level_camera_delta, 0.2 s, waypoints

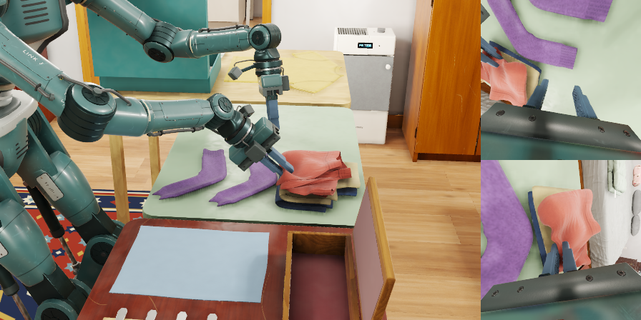R 97 620 1247, 72 69 7, 69 -72 -3, 8. L 79 585 1430, 10 96 -24, -6 25 97, 48. Base. Camera 1414, 0 43 90, 100 0 0

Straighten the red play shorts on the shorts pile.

R500502499500500501496 L512498471493501496500 B500500500
